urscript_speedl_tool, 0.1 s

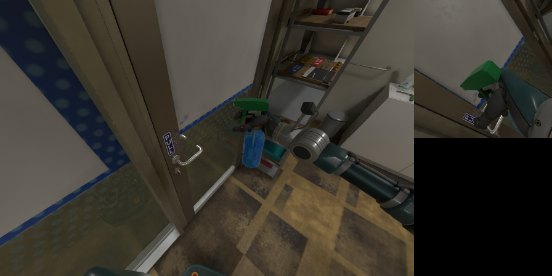R 101 301 402, -97 13 22, 22 1 98, 39, tips 4 -10 120, 19 41 115, 5 47 120, -9 18 68, -24 17 73. Base. Head 17 46. Camera 874, 0 71 70, 100 0 0

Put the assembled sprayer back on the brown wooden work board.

speedl(in_tool([0.025, -0.031, -0.017, 0.00, 0.00, 0.00]), a=5)
rq_move(155)
set_thumb([0.000, 0.000, 0.000])
set_index([0.000, 0.000, 0.000])
set_middle([0.000, 0.000, 0.000])
set_ring([0.000, 0.000, 0.000])
set_little([0.000, 0.000, 0.000])
set_base([0.000, 0.000, 0.00])
set_head([0.00, 0.00])
